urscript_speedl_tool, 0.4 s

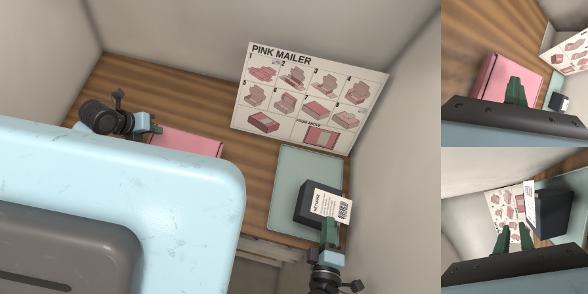R 335 777 165, 26 16 95, 0 99 -17, 20. L -137 784 435, 55 79 29, 83 -54 -11, 0. Base. Camera 915, 6 90 44, 100 -6 0

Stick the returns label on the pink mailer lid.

speedl(in_tool([0.113, -0.002, -0.083, 0.03, 0.29, 0.15]), a=5) # right
rq_move(209) # right
speedl(in_tool([0.000, 0.000, 0.000, 0.00, 0.00, 0.00]), a=5) # left
rq_move(255) # left
set_base([0.000, 0.000, 0.000])
